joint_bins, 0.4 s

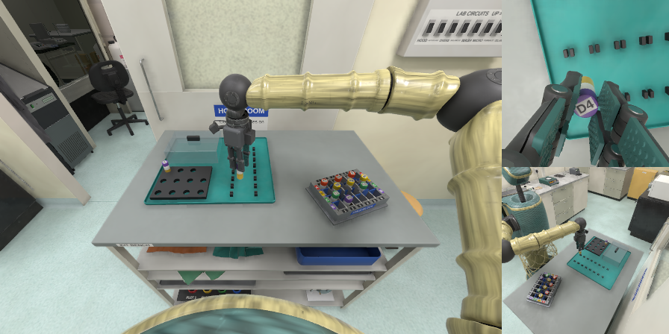R joints 109 17 85 107 107 84 13, 599 142 145, 0 1 -100, 97 -25 0, 19. Torso joints 558. Head 11 42. Camera 133 16 554, 73 14 -66, 19 -98 0

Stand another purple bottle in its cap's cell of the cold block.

130 166 127 151 127 133 114 37 129 128 128
